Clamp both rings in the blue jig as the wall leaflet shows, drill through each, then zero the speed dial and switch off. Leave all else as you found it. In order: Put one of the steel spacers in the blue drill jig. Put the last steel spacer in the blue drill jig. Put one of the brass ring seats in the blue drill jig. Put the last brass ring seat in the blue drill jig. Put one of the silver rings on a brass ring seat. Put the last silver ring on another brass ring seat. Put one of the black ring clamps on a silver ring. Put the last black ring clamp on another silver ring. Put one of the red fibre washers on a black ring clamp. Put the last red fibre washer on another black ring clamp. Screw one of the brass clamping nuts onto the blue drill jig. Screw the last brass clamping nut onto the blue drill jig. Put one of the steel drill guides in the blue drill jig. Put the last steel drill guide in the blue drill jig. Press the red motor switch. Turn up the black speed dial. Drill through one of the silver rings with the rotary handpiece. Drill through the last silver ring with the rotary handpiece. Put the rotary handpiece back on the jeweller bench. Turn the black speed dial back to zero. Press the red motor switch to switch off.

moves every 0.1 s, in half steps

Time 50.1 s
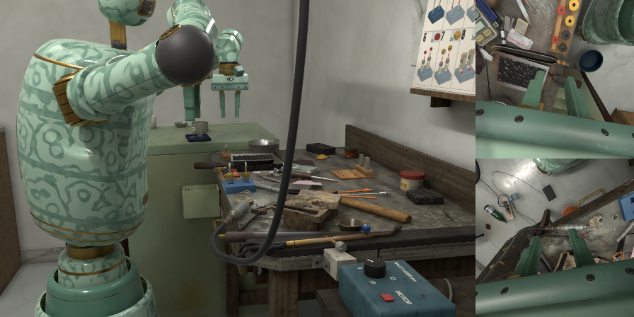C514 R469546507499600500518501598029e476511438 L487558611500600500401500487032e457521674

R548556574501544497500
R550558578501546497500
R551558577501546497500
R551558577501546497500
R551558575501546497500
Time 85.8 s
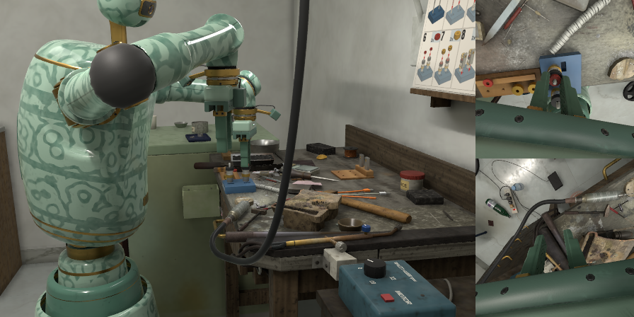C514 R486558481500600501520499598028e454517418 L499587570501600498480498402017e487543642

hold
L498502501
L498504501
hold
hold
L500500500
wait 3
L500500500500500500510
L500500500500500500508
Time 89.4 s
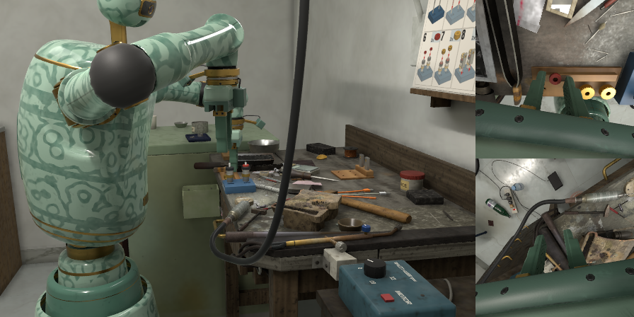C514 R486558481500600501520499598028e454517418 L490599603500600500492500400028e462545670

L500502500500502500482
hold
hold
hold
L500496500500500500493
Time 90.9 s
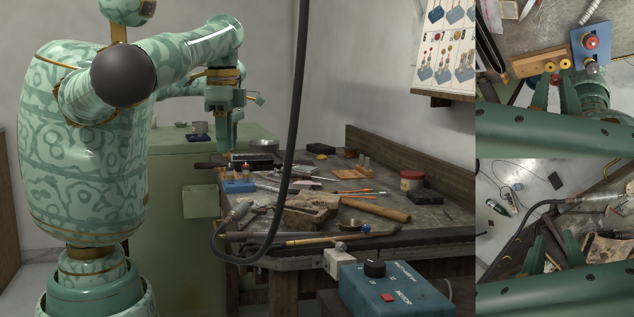C514 R486558480500600501520500598028e454517418 L488578582500600501465501406016e481536653

L492502420498534501500
L494508443498526501500
L497518467
L497524486
L499516496
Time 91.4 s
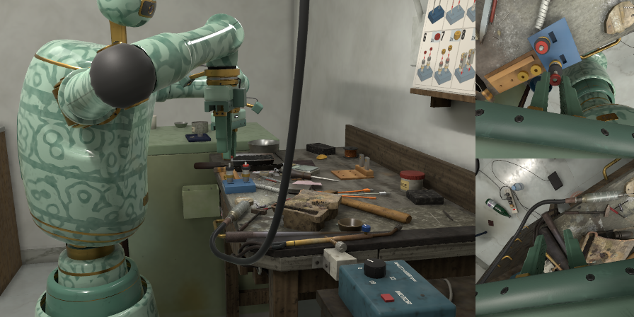C514 R486558481500600501520499598028e454517418 L487582569500600500448500415016e488537640

hold
L498500501500502500500
hold
L500498500
hold
L498504501
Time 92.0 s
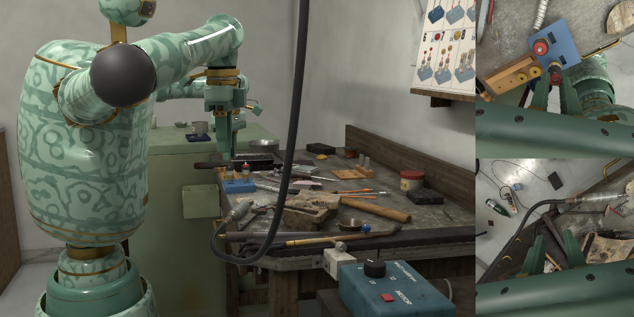C514 R486558481500600501520499598028e454517418 L487582569500600500447500415016e488538640

L498510501
L498512501497500499500
L498514501
L498514501
L498514501
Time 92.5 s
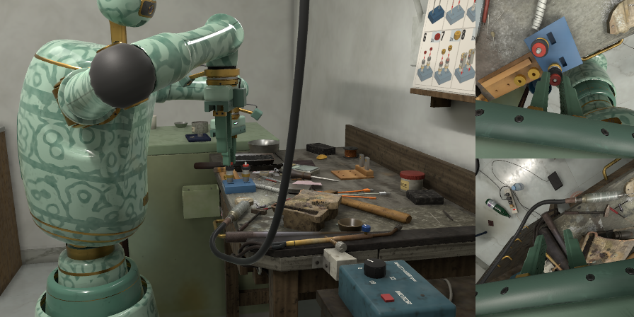C514 R486558481500600501520499598028e454517418 L487586569500600499447499415016e488540641

L500508500
L500504500
hold
L498502501
L498502501
L498504501
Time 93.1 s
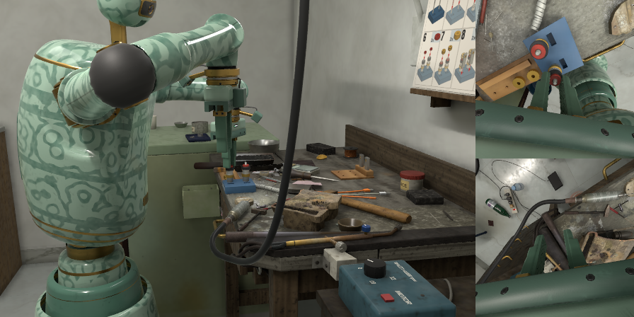C514 R486558481500600501520499598028e454517418 L487587569501600499447499415016e487541641

hold
hold
L500500500
L500498500
hold
hold
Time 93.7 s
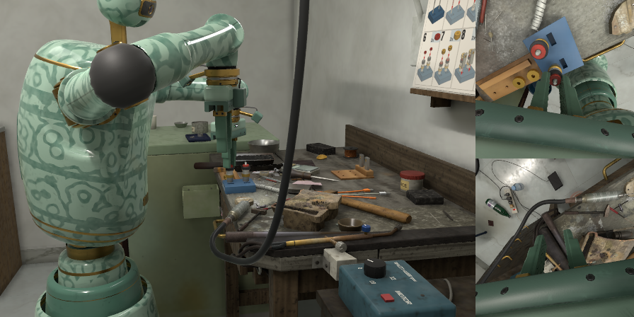C514 R486558481500600501520499598028e454517418 L487587569500600499447499415016e488541641

L500498500499500498510
L500498500499500498509
L498500501500500500500
L498500501
L498494501
L500482500
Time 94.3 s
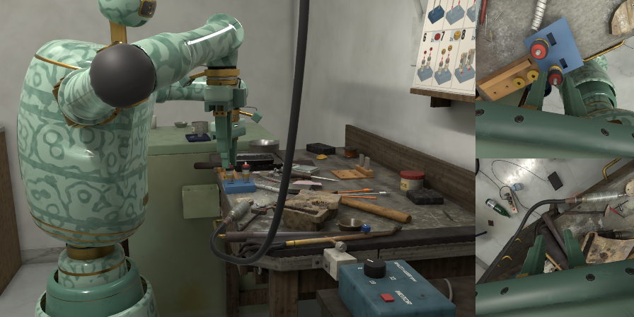C514 R486558481500600501520499598028e454517418 L487587569501600499447499415025e488541641

L498470507501498502504
L496458525501496502500
L491458552502490499500
L488478583502484499500
L487510592501484502500
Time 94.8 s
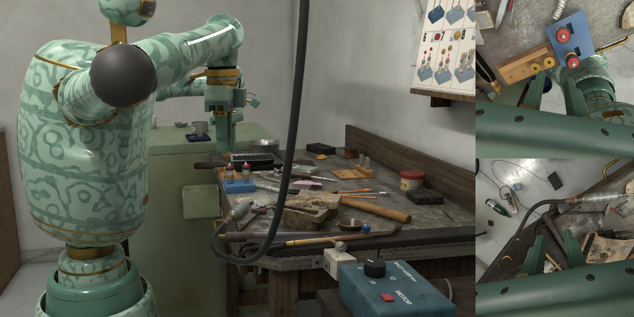C514 R486558480500600501520499598028e454517418 L486578580501600500454500411029e482535652

L489542570501488502500
L493558539
L497550514
L497532503
L498514501
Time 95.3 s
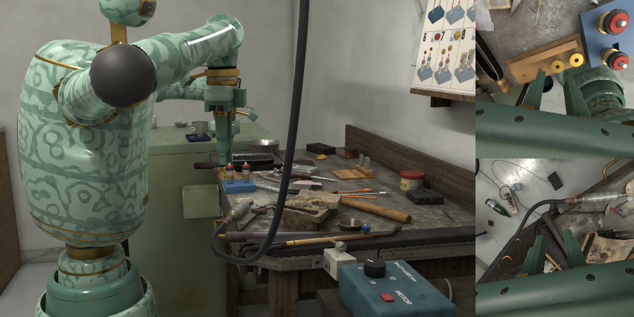C514 R486558480500600501520499598028e454517418 L484590590500600500458500409029e473541661

hold
hold
hold
hold
L499512498502502499500
L499524496502504499500
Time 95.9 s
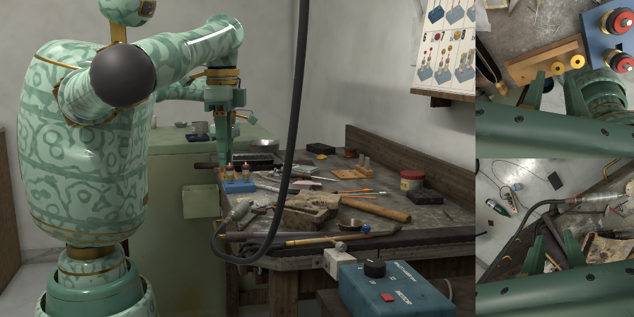C514 R486558481500600501520499598028e454517418 L484593590500600501458501409029e473542661

L499528496502504499500
L499526496502504499500
L499522498
L497518499
L498516501
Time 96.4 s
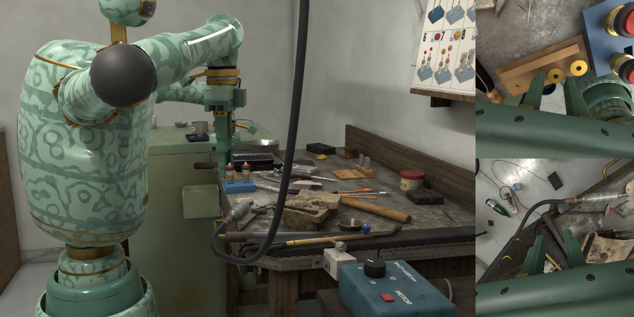C514 R486558481500600501520499598028e454517418 L484599589500600502456502410029e474545660

L500514500
L500508500
L498502501500500500486
hold
hold
hold
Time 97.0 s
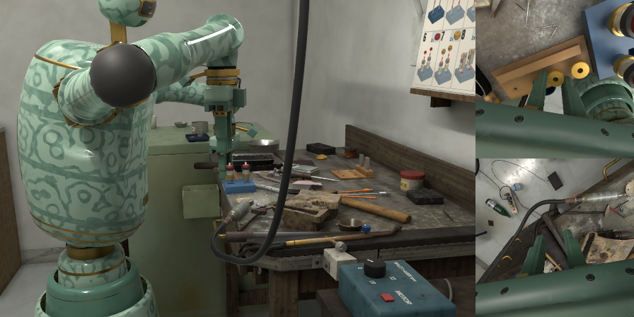C514 R486558481500600501520499598028e454517418 L484601589500600502456502410023e473546660

L500496500500500500492
L500484500
L500470500
L499450498
L499432498500498500500
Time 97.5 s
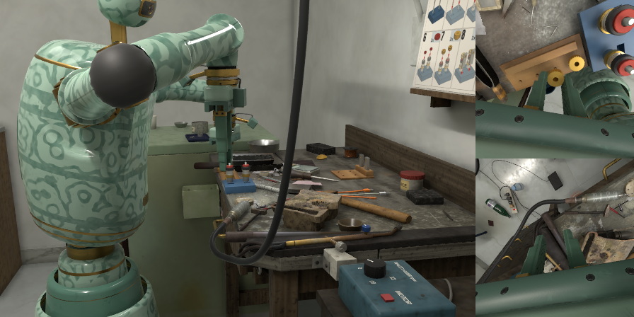C514 R486558481500600501520499598028e454517418 L484592589500600502456501410023e474543660

L502416495500488500500
L507416491500474500500
L512446481500450500500
L518480474500426500500
L521498471500416500500
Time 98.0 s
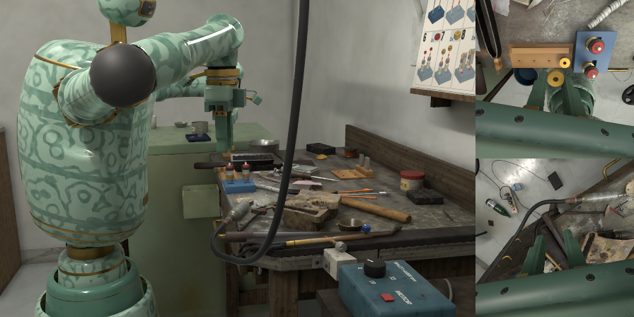C514 R486558481500600501520499598028e454517418 L487578584500600501500501400023e479537655

L521500469500414500500
L521500469500414500500
L519500470501414497500
L521500469501414497500e518512468
L521500469499414498500e517502470
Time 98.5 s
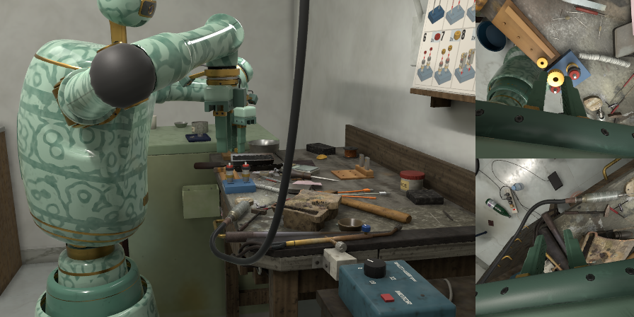C514 R486558481500600501520499598028e454517418 L493578576499600501573501432023e485542646

L519498470499416498500e516498473
L519498472499418498500e513498472
L517500477499424498500e511498477
L511504483499438498500e508500482
L509512488500462500500e504506488
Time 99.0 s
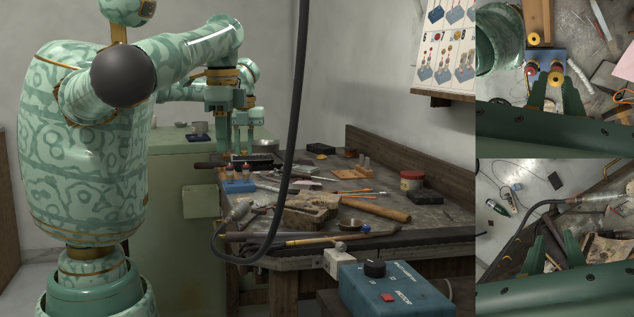C514 R486558481500600501520499598028e454517418 L498579570500600500600500493023e488542640

L505516492500484500500
L501512496
hold
hold
hold
L498504501
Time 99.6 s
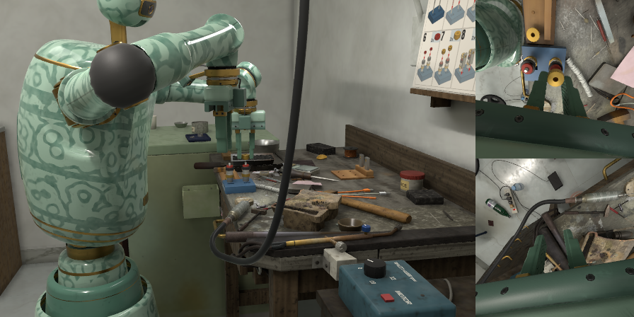C514 R486558481500600501520499598028e454517418 L498581569500600500600500497023e488543639

L498508501
L498508501
L500504500
L500504500
L498504501
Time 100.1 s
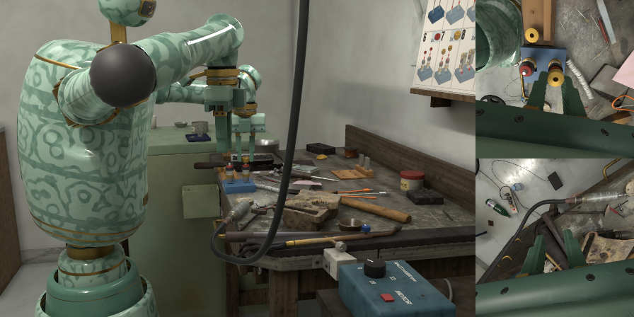C514 R486558481500600501520499598028e454517418 L499583569500600500600500497023e488545639

L498504501
L498504501500504500500
L498502501500526500500
L496502501500554500500
L494502502500582500500
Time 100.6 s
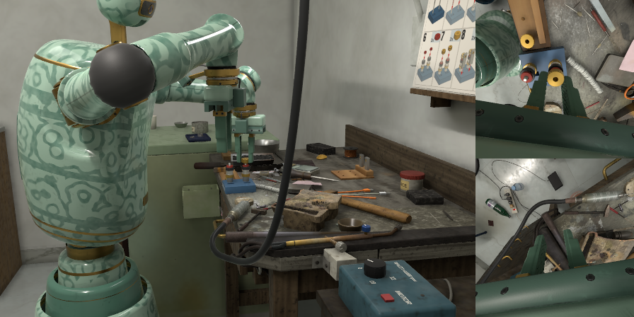C514 R486558481500600501520499598028e454517418 L498584569500600500595500469023e488543639

L494502502500604500500
L495502504501612502500
L496502506501614502500
L498502505500614500500
L498502505500614500500
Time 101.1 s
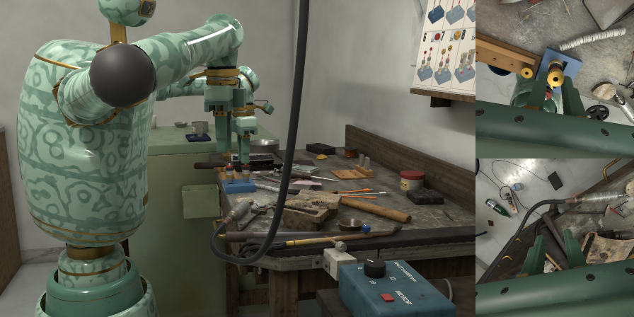C514 R486558481500600501520499598028e454517418 L497584570500600500519500402022e488535642

L500502506500614500500
L500500506500612500500
L502500506500612500500
L502500506500612500500
L503500503500614500500
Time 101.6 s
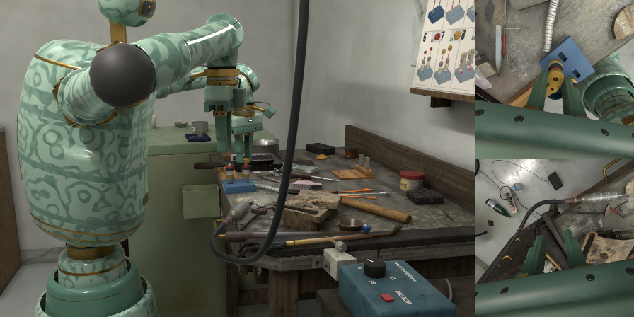C514 R486558481500600501520499598028e454517418 L498584571500600500422500437022e487526643

L503500503500614500500
L505500502498614501500
L504500501501612502500
L504500501500614500500
L504500499500612500500
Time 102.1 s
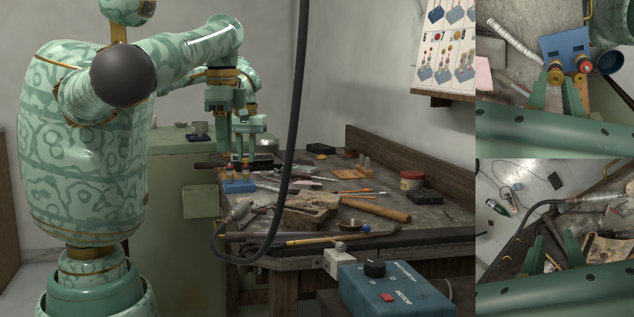C514 R486558480500600501520499598028e454517418 L499584571500600500408500540022e487519642

L503500497500612500500
L503500497500612500500
L501500496500614500500
L501500496498614501500
L501500496499614503500
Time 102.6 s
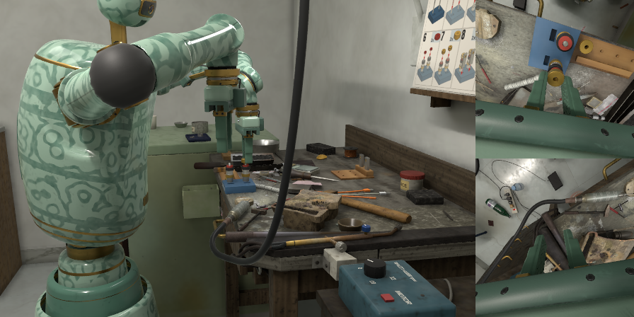C514 R486558480500600501520499598028e454517418 L500584570500600500491500600022e487514640

L499500496500610500500
L499500496500594500500
L497500499500564500500
L498500501500510500500
L499500503500458500510
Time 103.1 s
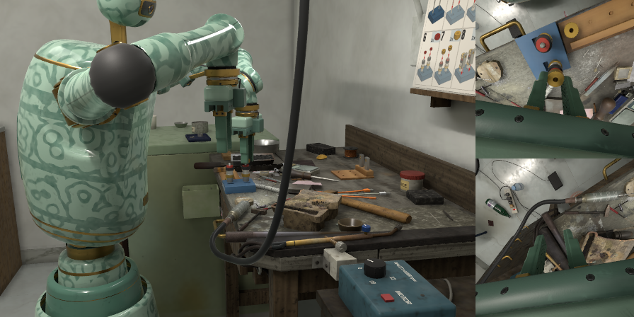C514 R486558481500600501520499598028e454517418 L500584570500600500539500592022e487511639

L499500504500420500509
L499500504502398499500
L497500503502388499500
L496498501499386498500
L495498504499386498500
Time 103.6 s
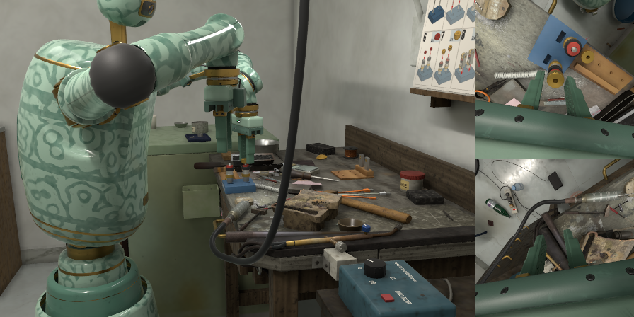C514 R486558481500600501520499598028e454517418 L499584571500600500445500583031e487515641

L496498501500386500500e502528506
L496500499500386500500
L496500499502386499500
L496500499502386499500
L497500499500386500500
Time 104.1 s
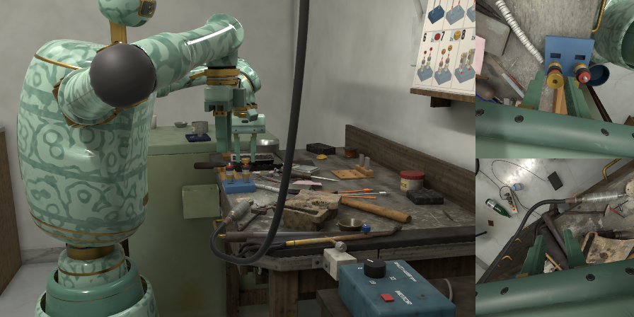C514 R486558481500600501520499598028e454517418 L498584571500600500401500490031e487522642

L499500498500386500500
L501498497502386499500
L499498498502386499500
L497500499501388497500
L498500501501386497500
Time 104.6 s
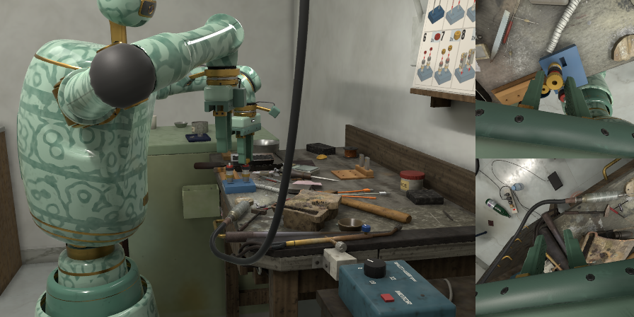C514 R486558481500600501520499598028e454517418 L498584570500600500463500407031e488529642

L498500501500386500500
L500500500500386500500
L500498500502386499500
L498498501502388499500
L498500501502388499500
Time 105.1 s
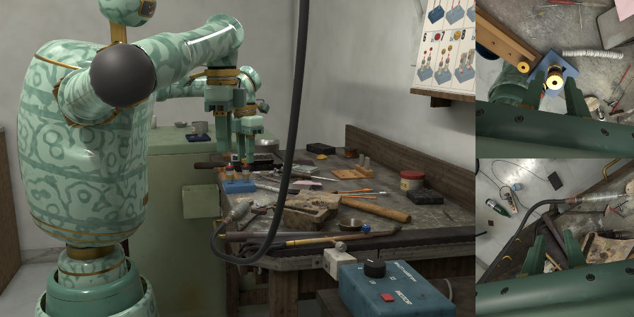C514 R486558481500600501520499598028e454517418 L499584570500600500565500424031e488536642

L498500501500388500500
L499500498500388500500
L497500499502388499500
L498498501502390499500e498536490
L500498500502408499500
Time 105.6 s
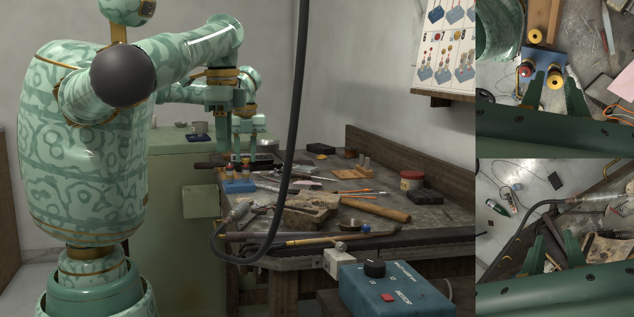C514 R486558480500600501520499598028e454517418 L498584570500600500598500519031e487545640

L500500500500432500500
L500500500499462498500
L498500501
hold
hold
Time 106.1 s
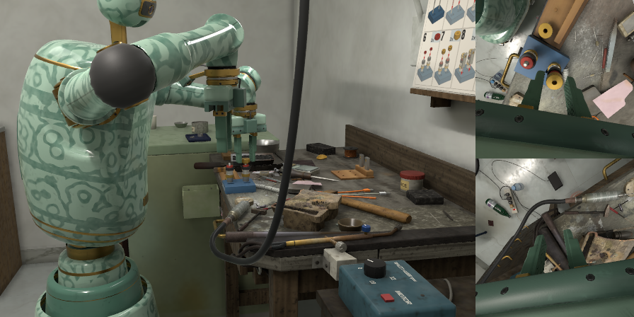C514 R486558481500600501520499598028e454517418 L499584570500600500591500542031e487548639

L498498501500528500484
L498498501500556500500
L498500501501582502500
L500500500501604502500
L498500501500614500500
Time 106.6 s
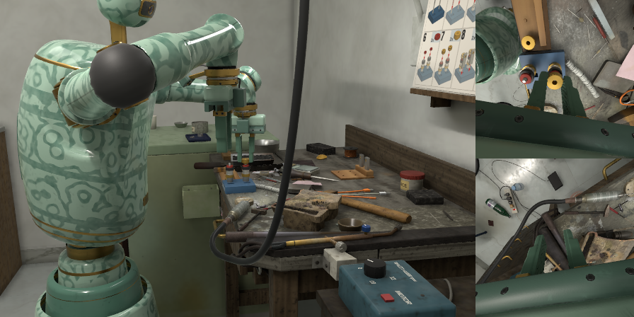C514 R486558481500600501520499598028e454517418 L499584570500600500596500473022e488543641

L498500501498614501493
L498500501501614502500
L498500501500614500500
L498500501500614500500
L498500501500612500500
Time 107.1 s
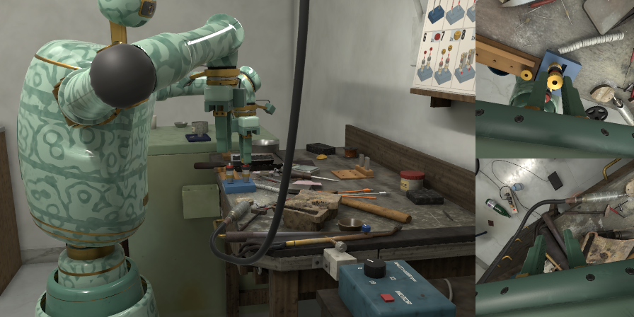C514 R486558481500600501520499598028e454517418 L499584570500600500521500402022e488534642

L498500501500614500500
L498500501500614500500
L498500501499614503504
L498500501501612502500
L498500501500612500500
